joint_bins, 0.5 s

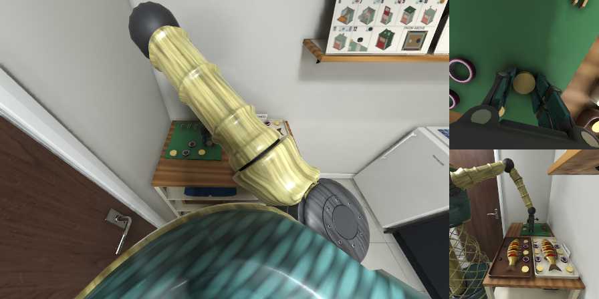R joints 114 -2 -24 101 58 -27 -22, 698 -416 32, 1 0 -100, -65 -76 0, 40. Torso joints 826. Base. Head -40 51. Camera 109 -50 789, 49 -41 -77, -65 -76 0

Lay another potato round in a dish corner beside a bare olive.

149 129 122 150 126 126 118 89 128 128 128 128 128 128
